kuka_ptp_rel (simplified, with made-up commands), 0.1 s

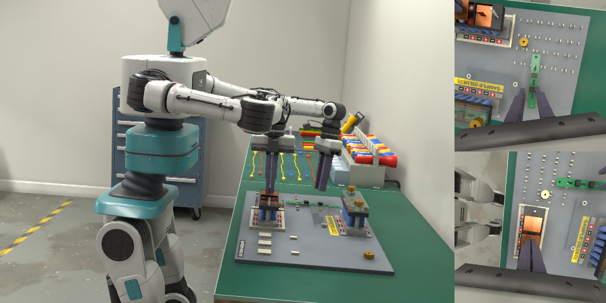R joints 84 15 -90 103 84 -90 -6, 380 -2 115, 0 0 -100, 100 8 0, 2. L joints 74 33 -75 72 83 -93 -121, 536 205 83, -10 -10 -99, -38 92 -6, 27. Torso joints 382. Base. Camera 495 -1704 554, -14 97 -19, 99 16 5

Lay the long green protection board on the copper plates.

R: GRIP(0.0)
L: PTP_REL {A1 -0.25, A2 -0.26, A3 -0.80, A4 0.10, A5 -1.30, A6 0.72, A7 -3.07}
